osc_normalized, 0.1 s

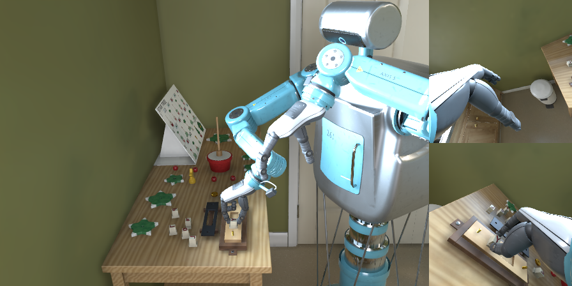R 479 -51 53, 8 -4 -100, 91 -41 9, 9, tips 15 27 124, 16 57 126, 6 45 62. L 463 256 374, 0 0 -100, -100 -7 0, 96, tips 15 12 123, 21 -106 124, 4 -106 125. Base. Camera 817 884 729, -28 -88 -38, -94 33 -7

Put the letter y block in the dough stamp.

[0.004, 0.000, -0.008, 0.014, 0.028, 0.000, 1.00, 0.000, 0.000, 0.000, 0.000, 0.000, 0.000, 0.000, 0.000, 0.000, 0.000, 0.000, 0.000, 0.000, 0.000, 0.000, -1.00, 0.000, 0.000, 0.000, 0.000, 0.000, 0.000, 0.000, 0.000, 0.000, 0.000, 0.000, 0.000]
